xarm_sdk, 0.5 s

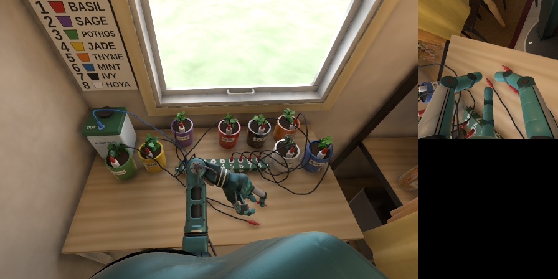R 182 -332 122, -56 -34 -76, 59 49 -65, 28, tips 0 -22 153, 20 11 152, -19 11 152. Base. Head -40 52. Camera 88 -49 795, 47 -40 -78, -65 -76 0
arm.set_servo_cartesian([182.4, -332.1, 122.0, -139.6, -4.1, 126.1])
arm.set_gripper_position(161)
arm.move_thumb(0.0, -22.2, 152.5)
arm.move_index(19.5, 11.3, 152.4)
arm.move_middle(-19.3, 11.1, 152.3)
base.move(0.0, 0.0, 0.0)
head.move(-40.2, 51.6)

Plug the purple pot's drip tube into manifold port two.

arm.set_servo_cartesian([222.5, -372.5, 69.5, -135.4, -1.9, 119.5])
arm.set_gripper_position(162)
arm.move_thumb(0.0, -22.2, 152.1)
arm.move_index(19.6, 11.1, 152.1)
arm.move_middle(-20.0, 11.5, 152.5)
head.move(-40.1, 51.6)
